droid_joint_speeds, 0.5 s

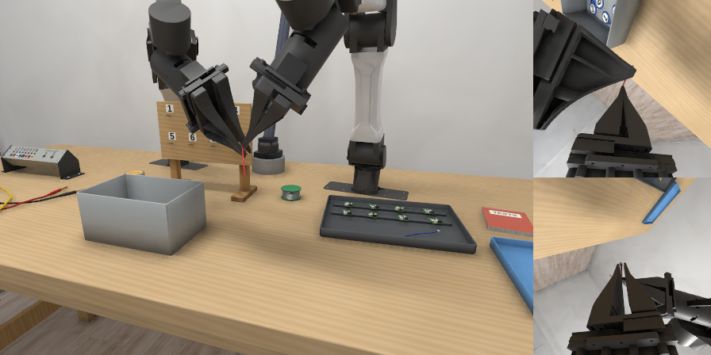R joints 42 45 49 35 61 14, 439 172 1009, 18 82 -54, -73 48 49, 8. L joints 2 14 82 56 66 32, 461 193 1026, 42 -42 -80, -27 79 -56, 0. Camera 876 430 1117, -86 -43 -29, -44 90 -1

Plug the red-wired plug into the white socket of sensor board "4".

[0.00, 0.00, 0.01, -0.01, 0.00, 0.00, 0.99, 0.00, 0.00, 0.00, 0.00, 0.00, 0.00, 1.00]
